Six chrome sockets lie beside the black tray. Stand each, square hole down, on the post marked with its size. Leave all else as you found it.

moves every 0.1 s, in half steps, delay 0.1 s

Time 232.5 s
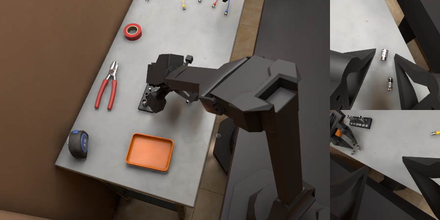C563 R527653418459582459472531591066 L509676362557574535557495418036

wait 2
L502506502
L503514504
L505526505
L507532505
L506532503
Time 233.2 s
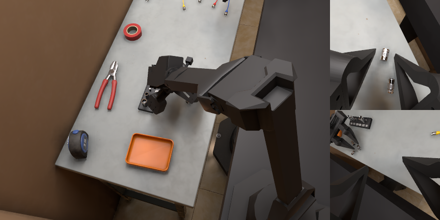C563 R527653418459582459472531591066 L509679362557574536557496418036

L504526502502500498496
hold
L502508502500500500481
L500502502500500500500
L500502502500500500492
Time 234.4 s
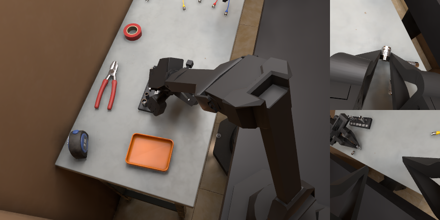C563 R527653418459582459472531591066 L508681361554577534556497417017

L428422509484526583500
L423428507481528590500
L421432504478528596500
L421438502480530596500
L423442501480530596500
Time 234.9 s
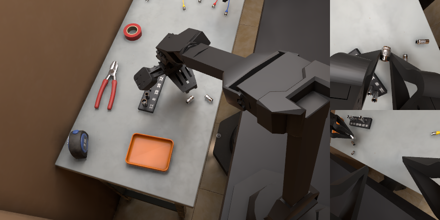C563 R527653418459582459472531591066 L496674359514598513540506409017

L423442503482532595500
L425446501482534593500
L428462499483540589500
L428480497481544584500
L424486497484550581500
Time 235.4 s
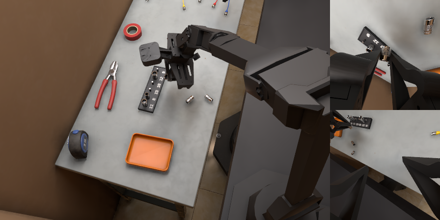C563 R527653418459582459472531591066 L482671358457591500515507401017

L424492497485552573500
L430502497484552561500
L442506499486546547500
L456512499490536531500
L470516496492526519500
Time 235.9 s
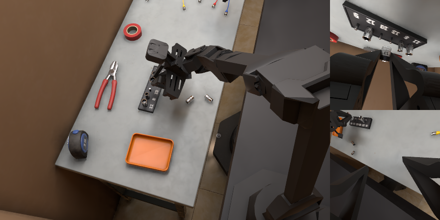C563 R527653418459582459472531591066 L468670357425565512483499401017

L482514498
hold
hold
L498500500500502502500
hold
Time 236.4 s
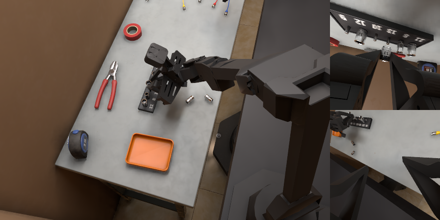C563 R527653418459582459472531591066 L465673357423561517475495403017

hold
hold
hold
L498502500
L500506500501500504500
L500508500
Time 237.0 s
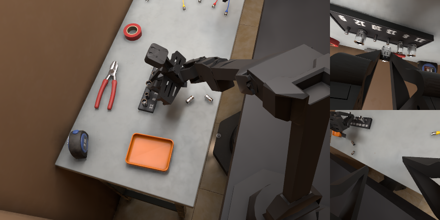C563 R527653418459582459472531591066 L465673357422561517474495404017

hold
hold
hold
hold
L500502502
L500512502
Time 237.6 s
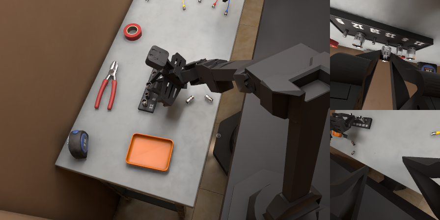C563 R527653418459582459472531591066 L465674357422560518474495403017

L500520504502502502500
L500520504
hold
hold
hold
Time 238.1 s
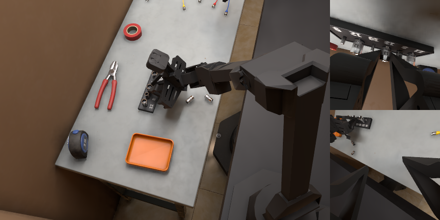C563 R527653418459582459472531591066 L465678357422559519474496404017

L500480502503500504510
L499464506505500505506
L499456506
L503452504
L511442505505504505500
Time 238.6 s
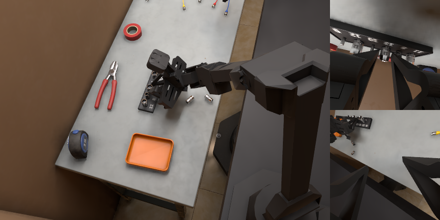C563 R527653418459582459472531591066 L465678357422559518474495404023

L524436503500508502500
L534432502486518496500
L544432501473530493500
L546434504461540489500
L548438506453548486509
